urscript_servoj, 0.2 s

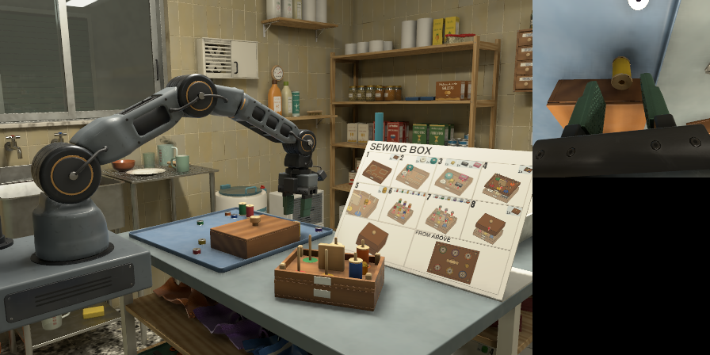R joints 6 56 62 -2 66 -20, 635 -68 74, -8 -2 -100, 25 -97 0, 42. Torso joints 540. Base. Camera -229 -947 381, 64 75 -17, 76 -65 -2
servoj([0.1070, 0.9814, 1.0817, -0.0365, 1.1602, -0.3437])
rq_move(140)
set_torso([0.540])
set_base([0.000, 0.000, 0.0000])

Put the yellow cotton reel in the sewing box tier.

servoj([0.1070, 0.9987, 1.0805, -0.0365, 1.1445, -0.3433])
set_base([0.000, 0.000, 0.0001])
